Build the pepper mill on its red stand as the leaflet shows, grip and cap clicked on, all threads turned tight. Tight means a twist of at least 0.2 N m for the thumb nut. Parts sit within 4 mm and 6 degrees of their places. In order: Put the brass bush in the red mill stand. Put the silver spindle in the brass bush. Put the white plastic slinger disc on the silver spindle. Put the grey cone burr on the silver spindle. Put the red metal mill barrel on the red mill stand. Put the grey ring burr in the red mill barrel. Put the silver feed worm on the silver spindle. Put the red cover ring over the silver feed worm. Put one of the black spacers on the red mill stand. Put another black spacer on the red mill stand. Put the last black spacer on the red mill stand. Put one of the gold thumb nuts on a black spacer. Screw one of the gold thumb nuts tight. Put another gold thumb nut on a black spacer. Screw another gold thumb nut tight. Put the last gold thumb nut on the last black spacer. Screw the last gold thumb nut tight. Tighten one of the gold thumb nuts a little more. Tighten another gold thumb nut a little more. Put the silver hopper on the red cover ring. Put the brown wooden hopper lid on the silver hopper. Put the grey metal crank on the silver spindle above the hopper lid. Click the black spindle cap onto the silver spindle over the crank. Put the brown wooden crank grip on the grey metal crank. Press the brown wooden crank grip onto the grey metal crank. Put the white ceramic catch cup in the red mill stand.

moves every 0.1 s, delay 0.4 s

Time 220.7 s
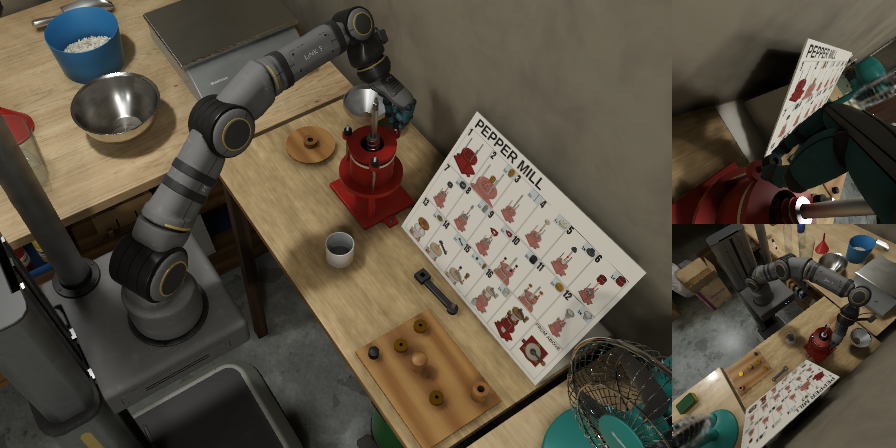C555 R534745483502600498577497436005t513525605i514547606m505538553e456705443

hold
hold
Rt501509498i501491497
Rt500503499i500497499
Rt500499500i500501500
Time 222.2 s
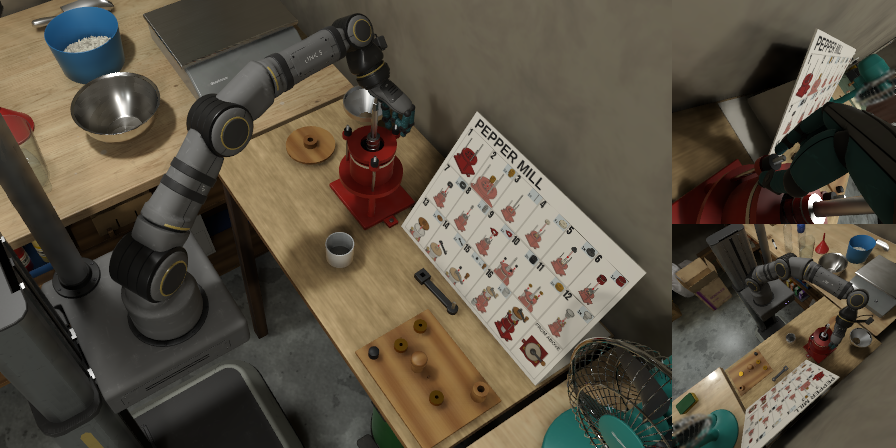C555 R534748483502600498577497436016t513518605i513556606m505538554e455704443

hold
Rm500500502
R500493499
R500486499m500500501
R501477499
R501473499m500499501
R501478499
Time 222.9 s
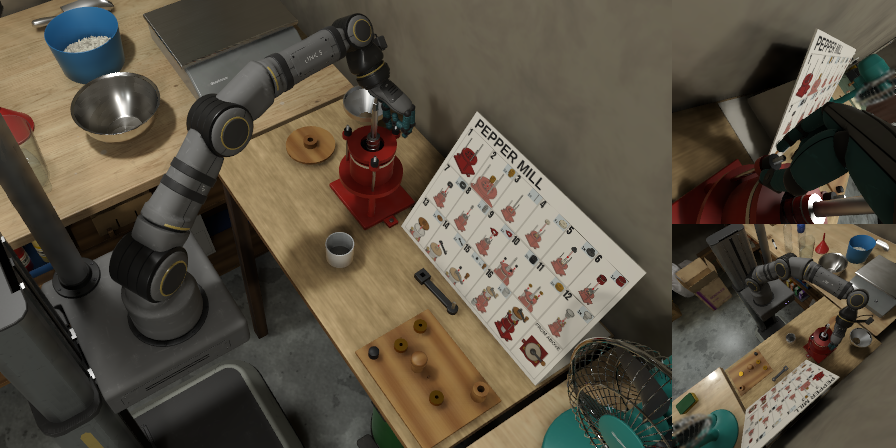C555 R534748483502600498577497436015t513520605i512559606m505537561e455704443

R500487499
hold
hold
hold
hold
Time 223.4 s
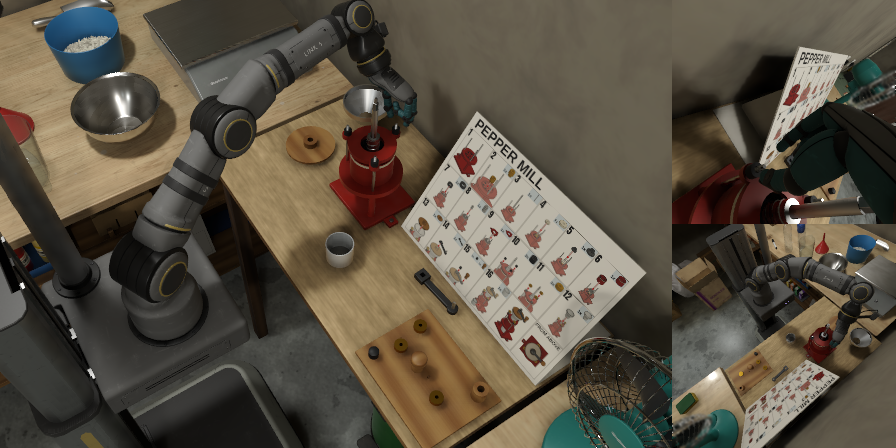C555 R534740483503600498577497436015t513520605i512559606m505536562e457705443

Rt500497500i500504500m500500503
Rt500487501i500514501m499504519
Rt500477500i503523500m497524537
Rt500474498i502523498m496544537
Rt500480497i505517497m499542523
Rt500489498m501533507
Rm501517500
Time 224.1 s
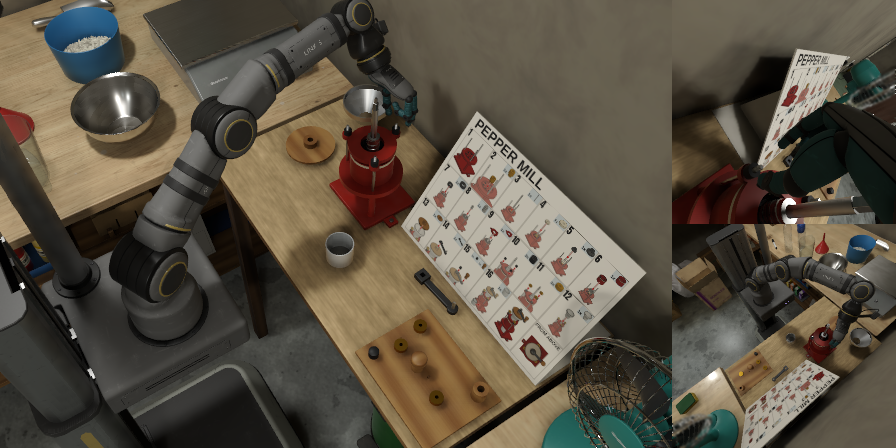C555 R534739483502600498577497436020t513517605i512564606m505536568e457706443

hold
hold
hold
hold
hold
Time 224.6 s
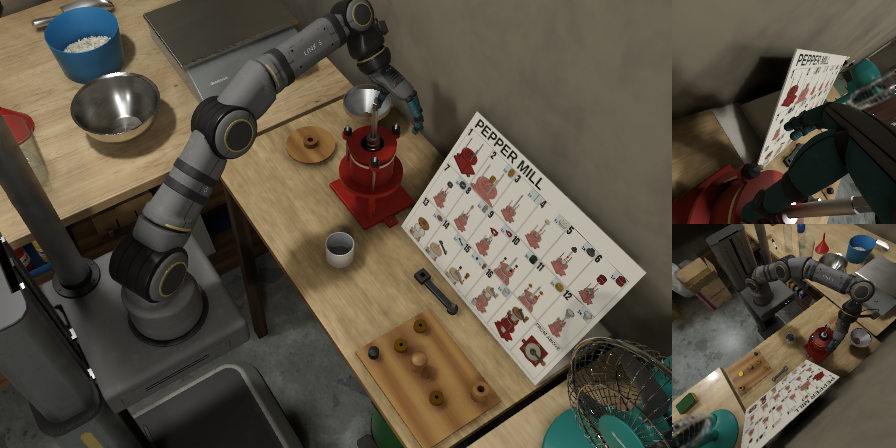C555 R534739483502600498577497436081t512490603i518589604m503588605e457706443

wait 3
R505493490500501501500t500509501i500491501m500495500
R509487480500501502500t500514501i500486501m500489500
R514489463500501503500t500515501i500485501m500487501
R516497450500501503500t500512500i500487500m500487500
R515508440t500511500i500493500m500488500
R514516434t500506500i500495500m500489500
R511523432500500501500t500505500i500496500m500495500
